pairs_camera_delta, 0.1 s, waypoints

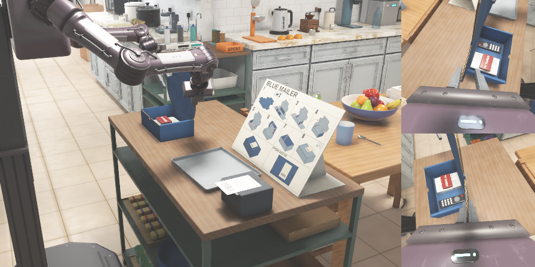R -25 -127 1701, -14 44 89, 98 -9 20, 2. L -153 -223 1941, 44 88 -19, -76 25 -60, 30. Base. Camera 1545, -1 -93 -38

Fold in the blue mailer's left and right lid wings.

R: position x=-9 y=+1 z=-1 rotation rx=+0.0 ry=+11.0 rz=+4.5 grip=-2 | L: position x=-7 y=+3 z=-6 rotation rx=-0.1 ry=-10.7 rz=-4.2 grip=-28 | base forward=+0 left=+0 turn_left=+0.0
